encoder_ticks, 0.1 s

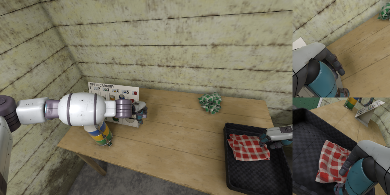R joints 74 64 -85 68 129 -65 -98, 632 -500 56, 0 4 -100, 9 100 4, 13, tips 21 35 153, 23 81 155, 9 55 88. L joints 102 53 -113 116 39 -57 81, 659 189 166, -1 0 -100, -100 5 1, 35, tips 21 -30 153, 30 -86 155, 6 -86 154. Torso joints 542. Base. Camera 176 -51 858, 67 26 -70, 22 -96 -15
2885,2773,1084,2827,3512,1306,931,13,21,35,153,23,81,155,9,55,88,3208,2648,760,3365,2493,1399,2970,35,21,-30,153,30,-86,155,6,-86,154,542,0,0,2048

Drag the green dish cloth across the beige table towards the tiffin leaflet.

2935,2798,1063,2872,3487,1297,979,13,21,35,153,23,81,155,8,55,90,3208,2648,760,3365,2494,1399,2970,36,21,-30,153,30,-86,155,6,-86,154,542,0,0,2048
